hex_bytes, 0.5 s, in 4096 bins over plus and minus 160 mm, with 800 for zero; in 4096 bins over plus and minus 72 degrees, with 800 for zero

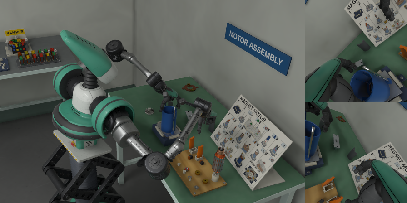R 278 961 1275, 0 100 1, 47 -1 88, 70, tips 15 6 124, 23 89 125, 6 93 125, -10 40 66, -22 39 59. L 125 971 1451, -5 100 9, -91 -1 -41, 88, tips 15 5 125, 24 -98 126, 6 -99 125, -10 -40 66, -22 -39 59. Base. Camera 1161, 2 54 84, 100 -3 0

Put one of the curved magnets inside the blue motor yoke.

837D409C28188058E9B4A7FF8C57FF8007278017FF7008018008008008008008003B79548127EF8386651478008008008008008008008008008008008008008008008008017FF
